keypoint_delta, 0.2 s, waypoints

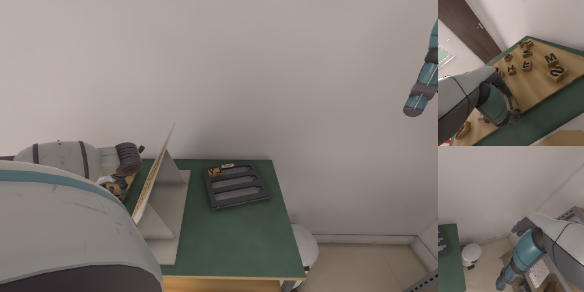R 326 121 303, 0 100 0, 75 0 66, 119, tips 21 -14 152, 30 130 154, 6 130 155. L -416 643 525, -3 100 1, 100 3 -7, 22, tips 22 -28 153, 23 -86 155, 9 -54 93. Base. Camera 1495, 0 60 80, 100 0 0

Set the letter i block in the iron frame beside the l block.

R500500500 L500500500490499500510499499t500490498i501511497m500500498
